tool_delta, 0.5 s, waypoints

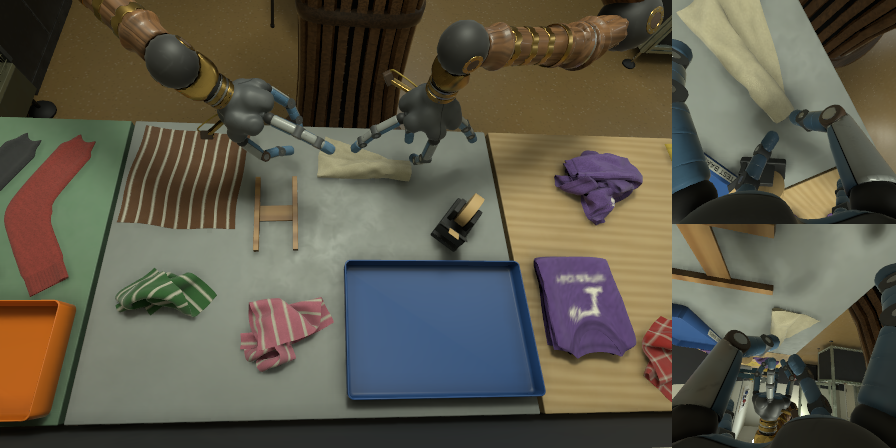R -52 678 475, 66 75 2, 41 -38 83, 25, tips 0 -23 179, 139 0 161, 0 22 179, -139 0 161. L 230 706 487, -3 100 -1, -15 0 99, 29, tips 0 25 179, 140 0 161, 0 -25 179, -146 0 157. Base. Camera 800, 6 93 37, 100 -7 0

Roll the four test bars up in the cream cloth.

R490517545519540453499i501500499m500499500r499500499 L498506515501506497499t500500500i501500499m500500500r500500500 B500500500
